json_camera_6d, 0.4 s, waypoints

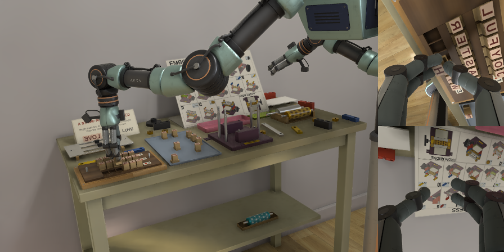R 357 -233 1575, -52 41 75, -72 24 -64, 29, tips 0 -24 146, 12 22 147, -12 22 147. L -221 84 1147, 9 97 22, 6 -23 97, 5, tips 0 12 145, 12 -7 144, -12 -15 147. Base. Camera 479, -7 -95 -30
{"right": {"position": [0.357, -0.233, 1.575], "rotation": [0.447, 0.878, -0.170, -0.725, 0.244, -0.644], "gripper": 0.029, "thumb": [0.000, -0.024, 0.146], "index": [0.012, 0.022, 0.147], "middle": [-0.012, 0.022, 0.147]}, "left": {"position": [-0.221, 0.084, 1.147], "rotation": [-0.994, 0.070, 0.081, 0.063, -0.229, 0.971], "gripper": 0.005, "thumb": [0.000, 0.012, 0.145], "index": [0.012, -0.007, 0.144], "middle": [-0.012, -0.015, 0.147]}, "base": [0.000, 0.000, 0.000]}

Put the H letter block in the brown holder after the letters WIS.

{"right": {"position": [0.357, -0.233, 1.576], "rotation": [0.447, 0.878, -0.171, -0.725, 0.244, -0.644], "gripper": 0.029, "thumb": [0.000, -0.024, 0.146], "index": [0.012, 0.022, 0.147], "middle": [-0.012, 0.022, 0.147]}, "left": {"position": [-0.220, 0.083, 1.148], "rotation": [-0.994, 0.070, 0.082, 0.064, -0.229, 0.971], "gripper": 0.000, "thumb": [0.000, 0.005, 0.142], "index": [0.012, -0.006, 0.144], "middle": [-0.012, -0.005, 0.143]}, "base": [0.000, 0.000, 0.000]}
